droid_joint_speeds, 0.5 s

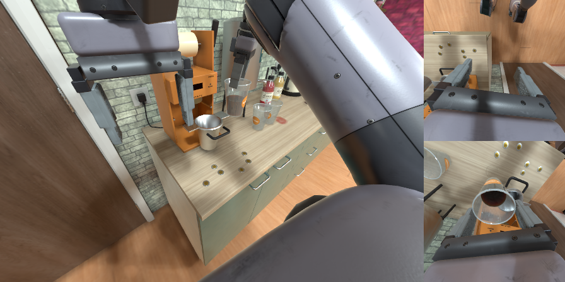R joints 129 -9 121 54 56 94 103, 551 -354 296, 12 11 -99, -66 75 0, 87. L joints 133 0 -93 76 -47 97 -101, 339 -46 322, 0 0 -100, 0 100 0, 94. Torso joints 319. Camera 135 -39 435, 70 -36 -62, -46 -89 0

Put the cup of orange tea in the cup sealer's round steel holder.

[-0.05, -0.19, 0.15, -0.19, 0.06, 0.02, 0.19, 0.10, 0.00, 0.00, 0.00, 0.00, 0.00, 0.00, 0.00, 0.00, 0.001]
